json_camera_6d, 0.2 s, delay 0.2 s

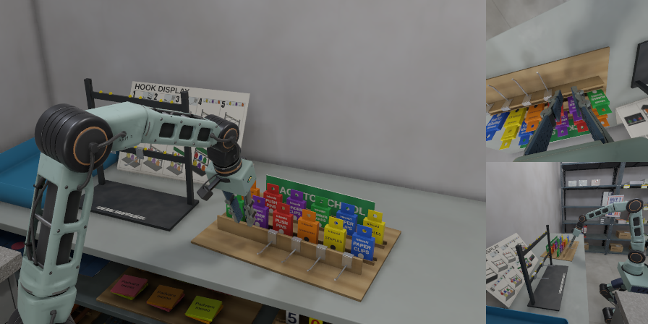R 2 133 1301, 19 69 70, -87 -21 45, 24. Base. Camera 780, -1 -90 -43
{"arm": {"position": [0.002, 0.133, 1.301], "rotation": [-0.457, 0.692, -0.558, -0.869, -0.213, 0.448], "gripper": 0.024}, "base": [0.000, 0.000, 0.000]}

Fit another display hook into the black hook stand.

{"arm": {"position": [0.051, 0.170, 1.286], "rotation": [-0.463, 0.692, -0.555, -0.865, -0.216, 0.453], "gripper": 0.024}, "base": [0.000, 0.000, 0.000]}
